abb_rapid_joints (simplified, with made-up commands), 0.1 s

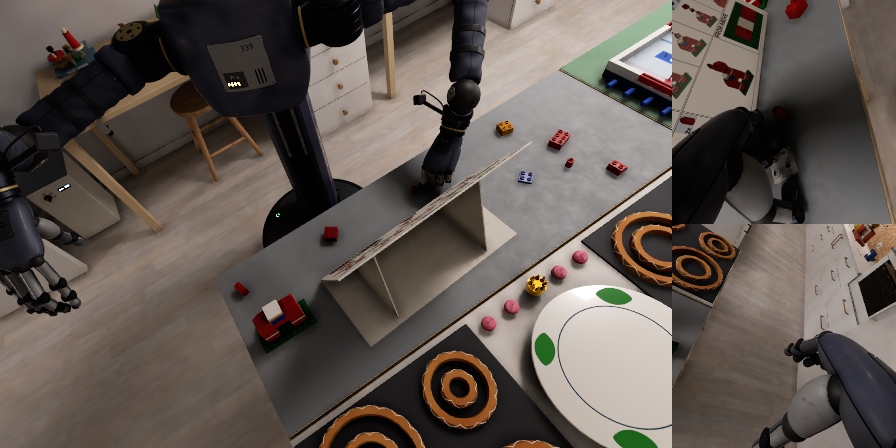R joints 85 43 -52 92 -112 92 -154, 610 -226 335, 0 0 -100, 97 25 0, 96, tips 15 -12 123, 21 106 124, 4 106 125, -13 107 122, -28 104 102. L joints 86 117 -126 124 99 -26 -47, 263 410 -4, 0 0 -100, -81 59 0, 27, tips 16 -18 106, 16 -76 107, 6 -44 74, -10 -40 66, -21 -39 59. Torso joints 667. Base. Camera 893 267 796, -55 -12 -83, 4 98 -17
T_ROB_R: MoveAbsJ [84.8,43.3,-52.4,92.1,-111.7,91.5,-154.2], v10, fine, tool0;
T_ROB_R: g_MoveTo 96.0;
T_ROB_R: Set_thumb [15.0,-12.0,123.1];
T_ROB_R: Set_index [21.1,105.6,124.2];
T_ROB_R: Set_middle [4.0,106.3,125.3];
T_ROB_R: Set_ring [-12.5,106.7,121.6];
T_ROB_R: Set_little [-28.2,104.4,102.2];
T_ROB_L: MoveAbsJ [85.9,117.0,-125.7,124.4,98.5,-25.9,-47.4], v10, fine, tool0;
T_ROB_L: g_MoveTo 26.5;
T_ROB_L: Set_thumb [15.9,-18.2,106.5];
T_ROB_L: Set_index [16.2,-75.9,107.4];
T_ROB_L: Set_middle [6.3,-43.6,74.2];
T_ROB_L: Set_ring [-10.0,-40.2,66.0];
T_ROB_L: Set_little [-21.4,-39.4,59.4];
Set_torso [667.4];
Set_base [0.0,0.0,0.0];

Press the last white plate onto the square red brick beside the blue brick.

T_ROB_L: g_MoveTo 20.8;
T_ROB_L: Set_thumb [16.9,-22.7,106.5];
T_ROB_L: Set_index [17.2,-71.4,107.4];
T_ROB_L: Set_middle [6.3,-43.2,74.0];
T_ROB_L: Set_little [-20.7,-39.3,58.8];
Set_base [0.1,0.0,0.0];
